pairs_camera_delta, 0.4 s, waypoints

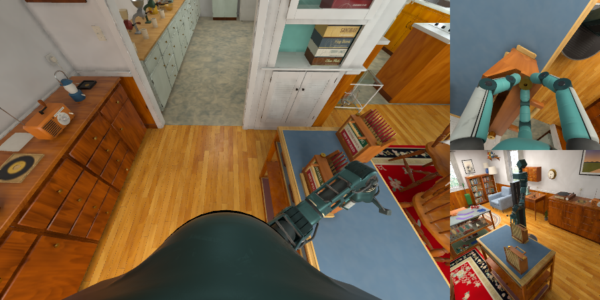R 498 210 667, 6 59 81, -100 -2 9, 21, tips 0 -18 153, 17 10 153, -17 10 153. Base. Camera 1726, 0 -59 -81

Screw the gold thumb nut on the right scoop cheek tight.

position x=-1 y=+0 z=+0 rotation rx=+2.5 ry=+26.9 rz=+37.2 grip=-18 thumb thumb_x=+0 thumb_y=+9 thumb_z=-5 index index_x=-12 index_y=-7 index_z=-6 middle middle_x=+14 middle_y=-8 middle_z=-5 | base forward=+0 left=+0 turn_left=+0.0
